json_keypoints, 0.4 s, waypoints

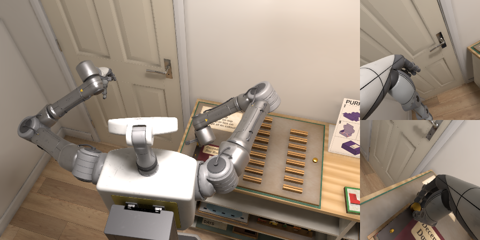R 518 -106 93, 0 0 -100, 97 25 0, 16, tips 16 34 134, 27 69 135, 7 65 133, -11 44 66. L 585 336 397, 0 0 -100, -100 0 0, 104, tips 9 10 133, 25 -112 135, 7 -113 135, -11 -113 131. Base. Camera -467 -243 1523, 61 14 -78, 15 -99 -6
{"right": {"points": [518.0, -105.6, 212.9, 500.7, -110.3, 92.9, 535.5, -101.5, 92.9], "thumb": [15.9, 34.4, 133.8], "index": [26.7, 68.5, 135.4], "middle": [6.6, 64.6, 133.3], "ring": [-10.6, 43.8, 65.8]}, "left": {"points": [585.1, 336.5, 517.1, 522.9, 336.3, 397.3, 646.6, 336.4, 397.0], "thumb": [8.8, 9.9, 133.1], "index": [24.9, -112.5, 134.8], "middle": [6.5, -112.6, 135.3], "ring": [-11.4, -113.2, 131.3]}, "base": [0.0, 0.0, 0.000]}

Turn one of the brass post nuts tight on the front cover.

{"right": {"points": [517.3, -103.2, 212.2, 509.1, -97.4, 92.1, 526.8, -109.4, 92.2], "thumb": [17.0, 50.5, 128.8], "index": [24.4, 57.8, 132.4], "middle": [6.8, 62.3, 133.3], "ring": [-10.6, 45.1, 61.0]}, "left": {"points": [585.1, 337.3, 516.9, 523.0, 337.2, 397.0, 646.7, 337.3, 396.7]}, "base": [0.0, 0.1, 0.000]}
